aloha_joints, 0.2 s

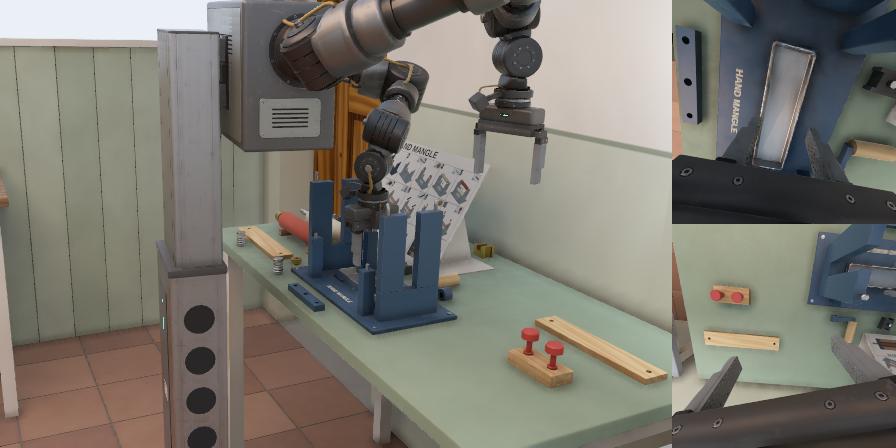R joints 127 48 -126 129 -69 14 141, 417 -330 321, 0 0 -100, -43 90 0, 110. L joints 77 -19 -115 107 -73 -18 133, 265 -64 81, 0 -1 -100, 99 12 0, 56. Torso joints 842. Base. Camera -334 -1467 582, 33 90 -27, 94 -34 3
[1.342, -0.330, -2.010, 1.863, -1.273, -0.320, 2.313, 0.51, 2.219, 0.838, -2.205, 2.258, -1.209, 0.240, 2.455, 1.00, 0.842, 0.000, 0.000, 0.000]

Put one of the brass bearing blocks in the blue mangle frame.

[1.519, -0.255, -1.962, 2.033, -1.234, -0.230, 2.381, 0.51, 2.219, 0.835, -2.204, 2.258, -1.209, 0.241, 2.457, 1.00, 0.842, 0.000, 0.000, 0.000]
